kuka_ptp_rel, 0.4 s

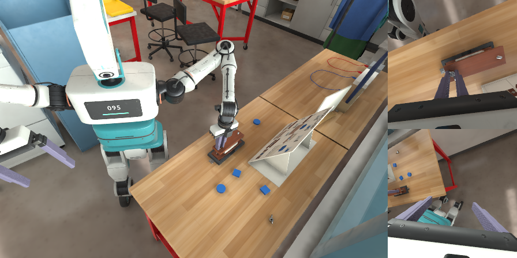R joints 141 38 -112 88 -40 94 -143, 419 -154 394, -3 26 -97, 19 -95 -26, 128. L joints 62 130 -79 140 93 -70 -147, 170 455 96, 0 0 -100, -37 93 0, 16. Torso joints 384. Base. Camera 777 199 948, -65 12 -75, 14 99 4

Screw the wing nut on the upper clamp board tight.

L: PTP_REL {A1 -0.24, A2 -0.36, A3 0.29, A4 -0.27, A5 0.09, A6 -0.29, A7 1.57}
L: GRIP(46.0)
